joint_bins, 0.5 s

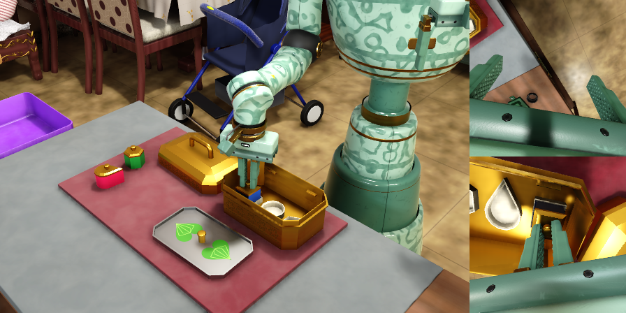R joints 0 -2 28 101 137 121 -48, 305 -383 70, 0 0 -100, -37 -93 0, 12. L joints 90 10 -91 105 123 -109 130, 348 -22 356, 0 0 -100, 0 100 0, 110. Torso joints 478. Base. Camera 1198 -446 750, -82 3 -57, 4 100 -1

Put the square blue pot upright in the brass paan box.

129 127 129 125 129 124 129 0 128 128 128 128 128 128 128 255 128 128 128 128
